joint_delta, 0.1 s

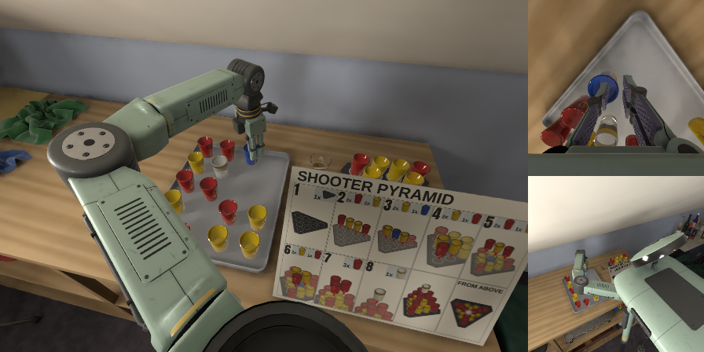R joints -62 100 95 88 80 80 20, 788 167 71, 9 -3 -100, -71 -70 -4, 22. Torso joints 617. Base. Head 12 48. Camera 233 16 585, 66 14 -74, 21 -98 0

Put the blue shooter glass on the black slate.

R500496504502505495498500 B500500500
